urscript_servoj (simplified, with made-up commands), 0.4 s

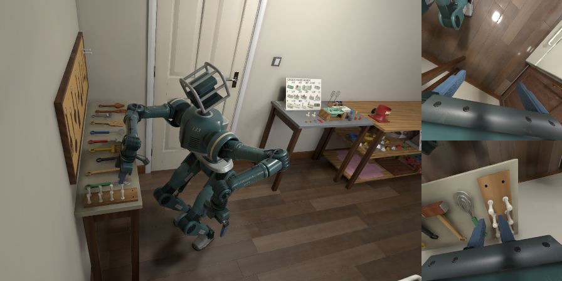R joints 104 -3 -95 62 90 -91 87, 542 50 98, 23 -10 -97, 38 93 -1, 28. L joints 19 114 -27 114 109 -76 12, 317 471 57, 0 0 -100, 0 100 0, 110. Torso joints 239. Base. Camera 907 923 961, -61 -58 -54, -75 64 15
right: servoj([1.8152, -0.0561, -1.6598, 1.0863, 1.5778, -1.5905, 1.5141])
right: rq_move(190)
left: servoj([0.3359, 1.9956, -0.4673, 1.9973, 1.9011, -1.3226, 0.2161])
left: rq_move(0)
set_torso([0.239])
set_base([0.000, 0.000, 0.0000])

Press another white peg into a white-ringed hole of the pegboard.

right: servoj([1.8006, -0.0548, -1.6617, 1.0862, 1.5689, -1.5767, 1.5148])
set_base([0.000, 0.000, 0.0003])
